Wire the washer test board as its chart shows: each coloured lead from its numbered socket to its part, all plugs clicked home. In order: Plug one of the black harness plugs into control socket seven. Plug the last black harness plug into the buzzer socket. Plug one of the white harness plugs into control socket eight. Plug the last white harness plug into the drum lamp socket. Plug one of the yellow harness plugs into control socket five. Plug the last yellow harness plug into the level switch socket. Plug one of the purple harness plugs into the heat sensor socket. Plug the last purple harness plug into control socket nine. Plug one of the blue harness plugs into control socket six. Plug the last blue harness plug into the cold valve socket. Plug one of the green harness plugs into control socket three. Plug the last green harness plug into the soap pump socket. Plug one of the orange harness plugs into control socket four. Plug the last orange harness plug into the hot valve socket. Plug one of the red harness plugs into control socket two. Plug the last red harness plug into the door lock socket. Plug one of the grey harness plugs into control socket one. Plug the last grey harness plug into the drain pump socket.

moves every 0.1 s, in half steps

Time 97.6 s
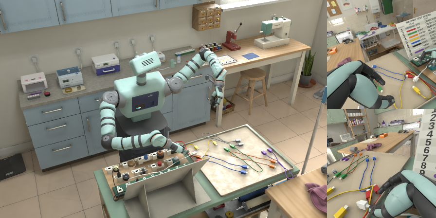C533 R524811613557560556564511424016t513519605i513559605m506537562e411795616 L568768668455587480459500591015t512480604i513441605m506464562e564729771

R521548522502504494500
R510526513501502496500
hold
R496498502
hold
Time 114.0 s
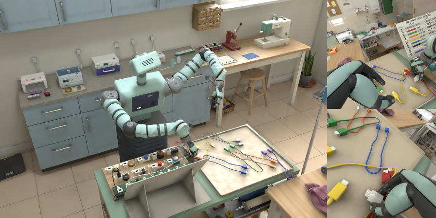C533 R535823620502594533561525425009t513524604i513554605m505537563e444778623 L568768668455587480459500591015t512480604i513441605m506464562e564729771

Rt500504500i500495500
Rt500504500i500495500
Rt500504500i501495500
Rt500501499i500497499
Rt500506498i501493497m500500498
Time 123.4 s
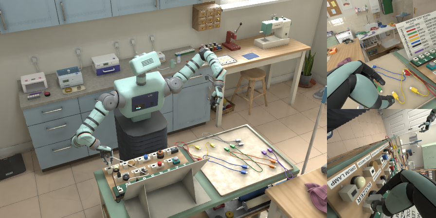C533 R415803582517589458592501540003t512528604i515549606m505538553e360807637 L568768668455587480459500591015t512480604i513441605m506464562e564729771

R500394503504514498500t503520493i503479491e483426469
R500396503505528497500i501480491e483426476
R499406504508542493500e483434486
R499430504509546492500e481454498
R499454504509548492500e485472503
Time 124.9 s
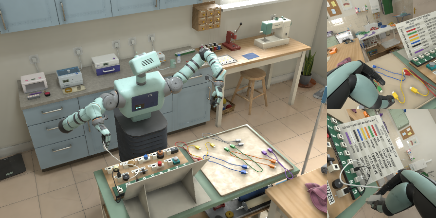C533 R414777584495594467563477426003t511528604i513549605m505538553e345781639 L568768668455587480459500591015t512480604i513441605m506464562e564729771

R498564506497548488500e493518512
R498588506496546489500e497536513
R496600505496538492500e502554514
R498600506498526493500e506566518
R499584504498514496500
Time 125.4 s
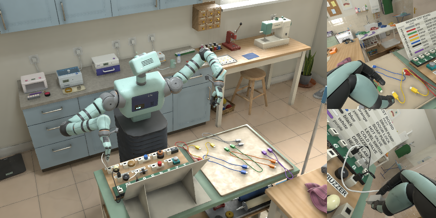C533 R414801585491594467528470409003t511528604i513549605m505538553e345793644 L568768668455587480459500591015t512480604i513441605m506464562e564729771

R499558502
R499530502
hold
hold
hold
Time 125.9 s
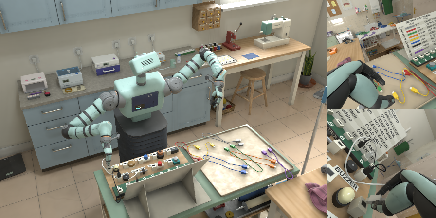C533 R414809585491594466526470408003t511528604i513549605m505538553e345799647 L568768668455587480459500591015t512480604i513441605m506464562e564729771

R500500503501504498500t503518493i503482492
R500504503504508498500t503517494i503483493
R499506502504506498500t503516494i500484493
R498504503t504515495i497486494
R496500505t504515495
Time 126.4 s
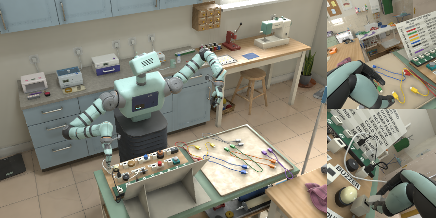C533 R414811586491595469522471407003t510528604i513548605m505538553e346799646 L568768668455587480459500591015t512480604i513441605m506464562e564729771

R495498506t504514496i503486495
R496498505502498501500
R498498503506498502500i502486495
R498498496515498507500
R499498492521498509500
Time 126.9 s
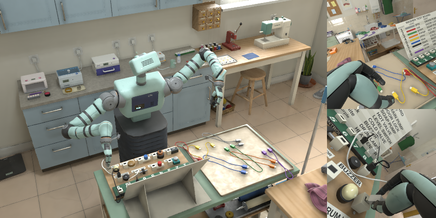C533 R413811585488596476525480405003t511528605i513549606m505538553e346797645 L568768668455587480459500591015t512480604i513441605m506464562e564729771

R499498492517498508500
R498498496509500505500
R499498502501500508500
R503500502495500513500
R506502505491500518500
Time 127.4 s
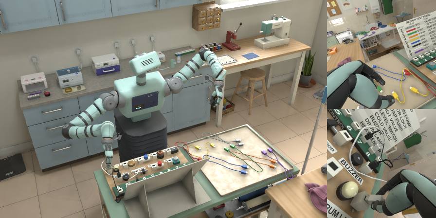C533 R413811585478595479526485405003t511528605i513549606m505538553e348793640 L568768668455587480459500591015t512480604i513441605m506464562e564729771

R508502506490500520500
R509506505491500518500
R509506505493502515500
R503504505497500510500
hold
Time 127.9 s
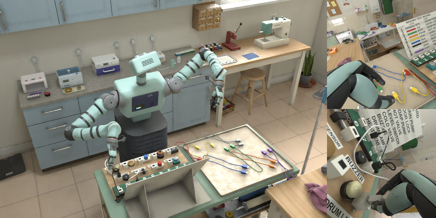C533 R415812586466590474528483406003t511528605i513549606m505538553e352794636 L568768668455587480459500591015t512480604i513441605m506464562e564729771

hold
R498504499500502497500t504517494i503483493
R498506496498504496500t505527488i505474487m500499501
R497508498498504496500t506534483i507468481
R496508502t507533482i507468480
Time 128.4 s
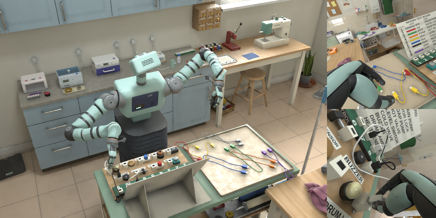C533 R415813585467590473526481405001t509529604i513549606m505537553e353795636 L568768669455587480459500591015t512480604i513441605m506464562e564729771

R499508502i507467480m500500499
R500510500t509532483i507467480
R498510499t508532483
R497512498
R495512496
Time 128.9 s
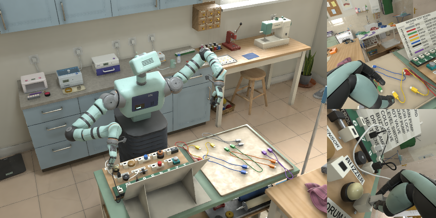C533 R416813585466590473526481405000t508530603i513549606m505537553e353795636 L568768669455587479459500591015t512480604i513441605m506464562e564729771

R492514497
hold
R491516498
R490518500
R493518502
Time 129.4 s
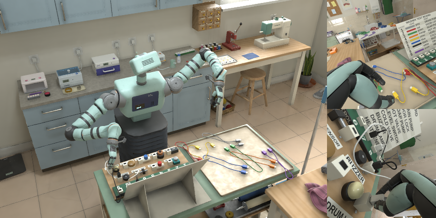C533 R415814585467590472526481405000t507531603i513549606m505537553e353795636 L568768669455587479459500591015t512480604i513441605m506464562e564730771

hold
R494516501
R496512499
R494510498
hold
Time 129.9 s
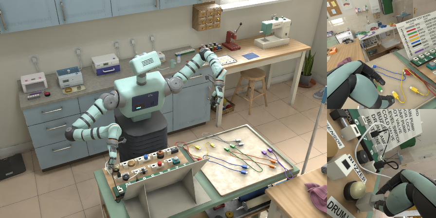C533 R415815585467590473526481405000t507531603i514549606m505537552e353796636 L568768669455587479459500591015t512480604i513441605m506464562e564729771

hold
hold
R496502499t509528486i506468482
R499494502t508522491i505475488m500501500
R499492502t507517494i503479491
R499492502t506514496i502483494
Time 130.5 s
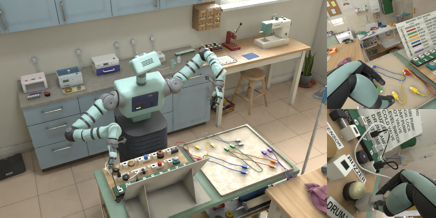C533 R415814585467590473526481405001t507530603i513549606m505538552e353795636 L568768668455587480459500591015t512480604i513441605m506464562e564730771

Rt506512497i502486495
Rt505511497i502487495
R498494503t505510497i502488496
Ri501489496
Rt504509498i501490497
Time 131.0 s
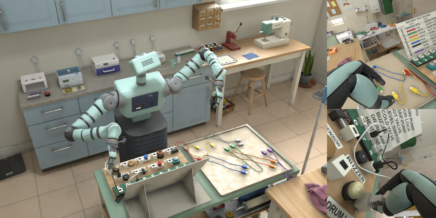C533 R415814585467591473526481405003t509528604i514549606m505538552e353795636 L568768668455587480459500591015t512480604i513441605m506464562e564729771

Rt504505499i501494498m500499502
Rt504497500i500503499m500499503
Rt503492500i499509499m500499508
R500496503t503492500i499510499m500499505
Rt501494500
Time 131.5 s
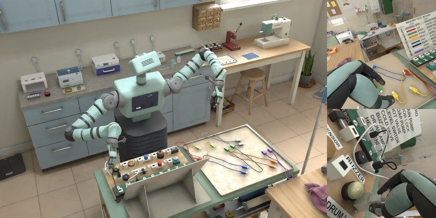C533 R415813586467590473526481405014t513521605i513558605m505536559e353795636 L568768668455587480459500591015t512480604i513441605m506464562e564729771

Ri499503500m500500502
Rt500499500
Rm500500502
Ri500499500m500500502
R500494503
R508476509
R520452513501502496500
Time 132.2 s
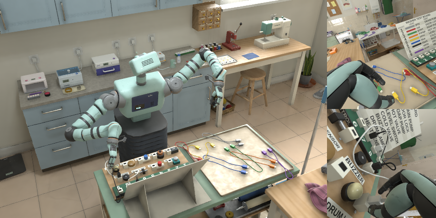C533 R416811586467590473526481405016t513519605i512559605m505536562e354794635 L568768668455587480459500591015t512480604i513441605m506464562e564729771

R536430518503504490500
R551418519506506482500
R569418516509510472500
R584426512511514460500e554422451
R594442513511514453500e558446459
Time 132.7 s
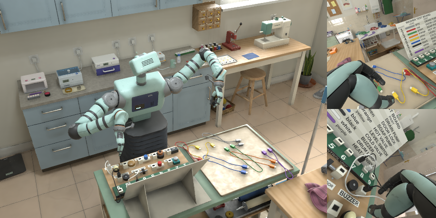C533 R433792590486597481514483403016t513519605i512559605m505536562e365778622 L568768668455587480459500591015t512480604i513441605m506464562e564729771

R600460512511514450500e568482465
R607476512511514450500e576508468
R611486511508514451500e582522473
R613492512505512451500e584538480
R613498515504510452500e585550488
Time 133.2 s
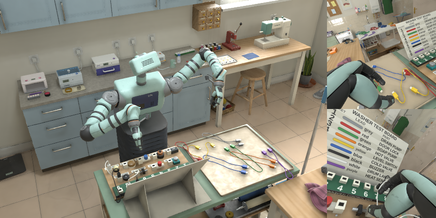C533 R464786593528595488495489401016t513519605i512559605m505536562e386779613 L568768668455587480459500591015t512480604i513441605m506464562e564729771

R613500515503510451500e586556496
R613502515503510451500e592570506
R613504515501510450500e592574516
R611504513498510450500
R604504513496510454500
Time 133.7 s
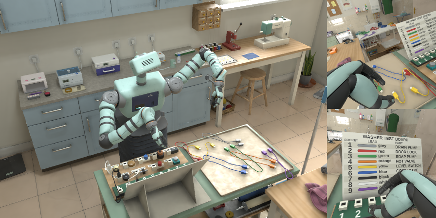C533 R494786596561578487483496401016t513519605i512559605m505536562e410794615 L568768668455587480459500591015t512480604i513441605m506464562e564729771

R593504514494508455500
R574502512494506462500e549536525
R552502508495504474500e539536525
R526500505497502485500e522524517
R506500502
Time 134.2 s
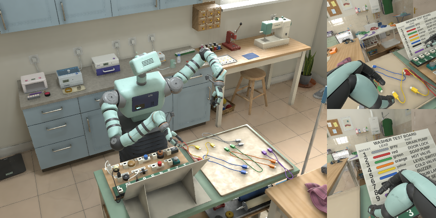C533 R516786599582554480477499403016t513519605i512559605m505536562e423802621 L568768668455587480459500591015t512480604i513441605m506464562e564729771

hold
hold
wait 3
R497498500
hold
hold
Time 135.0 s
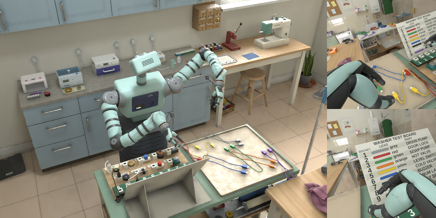C533 R516787599582554480477499403016t513519605i512559605m505536562e423803621 L568768668455587480459500591015t512480604i513441605m506464562e564729771

hold
R497496500 B499502499
B496507495
B493515489
B489523483
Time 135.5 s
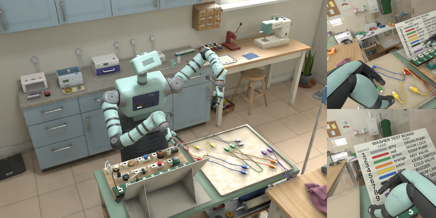C533 R515787599582553479475500403016t513519605i512559605m505536562e423803625 L568768668455587481460500592015t512480604i513441605m506464562e567729772

B485531478
B482538473
B480544468
B477550464
B475555461
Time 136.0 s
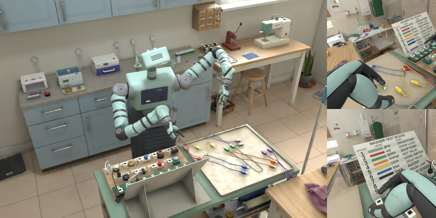C533 R517787613578553469463500407016t513519605i512559605m505536562e428803646 L579768675452587486472500596015t512480604i513441605m506464562e587729777

B474558459
B473560457
B472562456
R497498501 B471563455
B472562456
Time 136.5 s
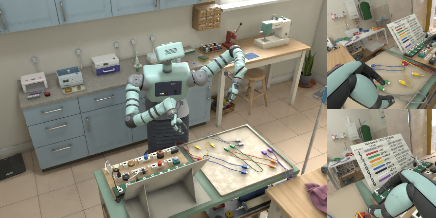C533 R523787630572553456448499415016t513519605i512559605m505536562e439803677 L593768680451587494489500599015t512480604i513441605m506464562e618729780

B473561457
B474558459
B475553462
B477548465
B480543469
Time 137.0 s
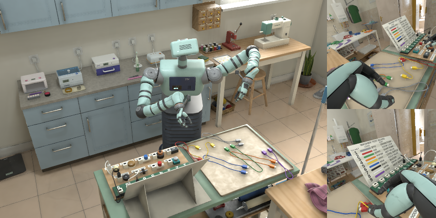C533 R529786643565554446437499422016t513519605i512559605m505536562e454803703 L606768683450587501502500600015t512480604i513441605m506464562e647729777

B483537474
B487529479
B490522484
B493514490
hold
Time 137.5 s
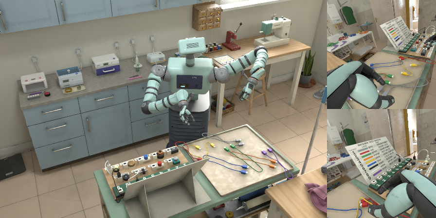C533 R533787649561554442431499427016t513519605i512559605m505536562e463803715 L613768684450587505510500600015t512480604i513441605m506464562e660729775

hold
hold
hold
hold
hold
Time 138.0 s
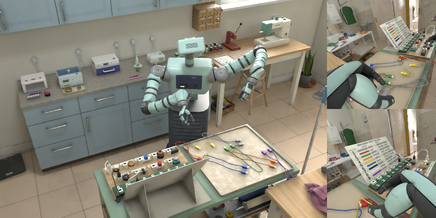C533 R533787649561554442431499427016t513519605i512559605m505536562e463803715 L613768684450587505509500600015t512480604i513441605m506464562e660729775

hold
hold
hold
hold
R497522504e506530515
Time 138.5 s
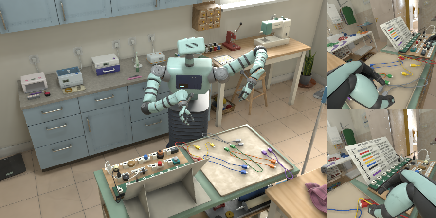C533 R532787649561553442431499427016t513519605i512559605m505536562e463803715 L612768684451587505509500600015t512480604i513441605m506464562e660729775

R497550506e514560532
R497576506498500500500e507566539
R500592502e491550537
R505598495e488534529
R509590491e502532527
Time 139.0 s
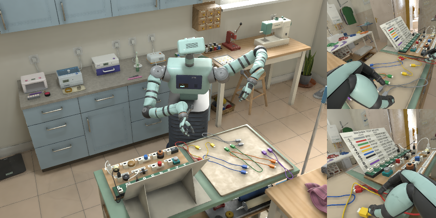C533 R533811648561553441431499427016t513519605i512559605m505536562e463817724 L612768684451587505509500600015t512480604i513441605m506464562e660729775

R514572488e517532523
R514550488
R507524495
R502504500
hold
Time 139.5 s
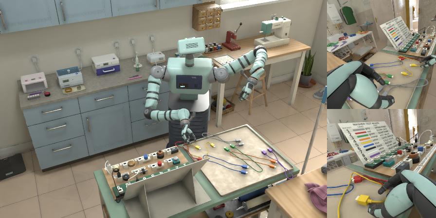C533 R536821646561553441431499427016t513519605i512559605m505536562e466821728 L613768684451587505509500600015t512480604i513441605m506464562e660729775

hold
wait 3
R498494502
hold
hold
hold
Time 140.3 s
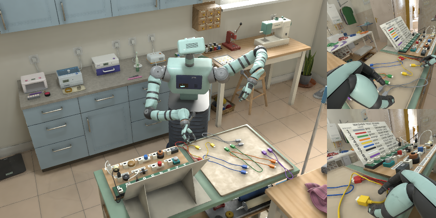C533 R536820646561553441431499427016t513519605i512559605m505536562e466821727 L613768684451587505509500600015t512480604i513441605m506464562e660729775

R503504492
R508512483
R511514479498500498500
R511514479
R513512482
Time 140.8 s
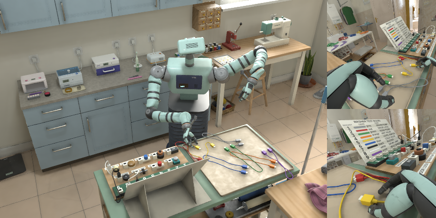C533 R539824640562552441431499427016t513519605i512559605m505536562e469820726 L613768684451587505509500600015t512480604i513441605m506464562e660729775

R514510484
R510508489
R507504495
R502502498
R500500500
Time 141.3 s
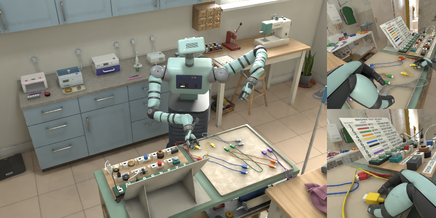C533 R542826638562552441431499427016t514519605i513559605m505536562e472819724 L613768684451587505509500600015t512480604i513441605m506464562e660729775

Rt499501500
Rt499503500i500498500
Rt499505500i500496500
Rt499505500
Rt499505500i500495500
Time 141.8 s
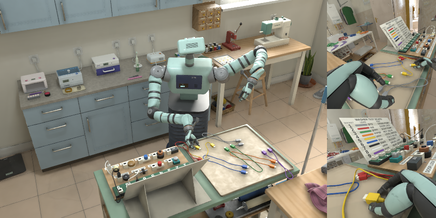C533 R542826638562552441431499427010t514523605i513557605m505536562e472819724 L613768684451587505509500600015t512480604i513441605m506464562e660729775

Rt499505500i500495500
Rt499505500i500495500
Rt499505500i500495500
Rt499504499i500495499
Rt499510497i501489497m500500498
Rt500515495i502485495m500500497
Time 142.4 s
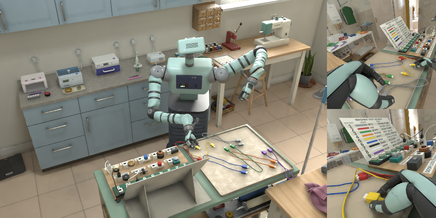C533 R542826638562552441431499427006t514526605i513553606m505536562e472819724 L613768684451587505509500600015t512480604i513441605m506464562e660729775

Ri502485495
R500496502m500500497
R500490502e499492494
R498478502t500512496i502487496m500500497e497488492
R497468504t500508498i501491498
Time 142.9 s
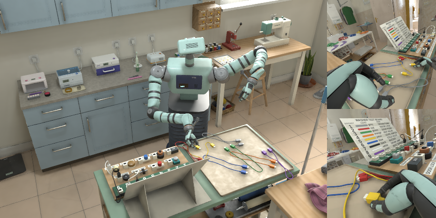C533 R542825638562552441431499427005t513527605i513553606m506537558e472818723 L613768684450587505509500600015t512480604i513441605m506464562e660729775

R497466504t500507498i501492498m500500497
R500468502m500501498
R500478502
hold
hold
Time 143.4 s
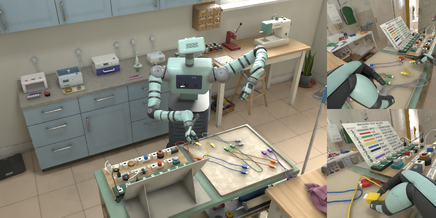C533 R542818638562552441431499427006t513527605i513553606m506537554e472816722 L613768684450587505509500600015t512480604i513441605m506464562e660729775

hold
R498470502t501511497i502489497
R500438502m500500499e505478482
R504412503502496502500i502488496e508462473
R508398501505490505500e513450465
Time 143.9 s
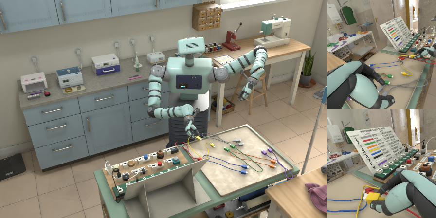C533 R542804638562554443433499426005t513527605i513553606m506538554e473812719 L613768684451587505509500600015t512480604i513441605m506464562e660729775

R527406498510478514500m500500499e520436460
R545424494515466522500i501489497e526422457
R557436494516458527500t501513496i501488496e532412458
R565442495516456529500t501515495i502486495e539406465
R569446496514456528500t502517494i503484494e545390470
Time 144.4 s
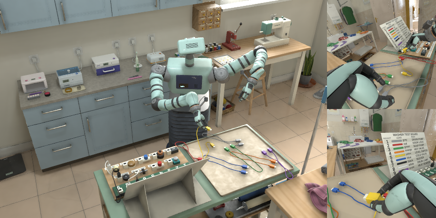C533 R558787637562574475463499407005t513527605i513552606m506538553e481791708 L613768684451587505509500600015t512480604i513441605m506464562e660729775

R567450497512458530500t502519493i503482493e555392482
R557474498508462527500t502520492i503480492
R547506499505468521500t502522491i504479491
R525532497502482512500
R506544499
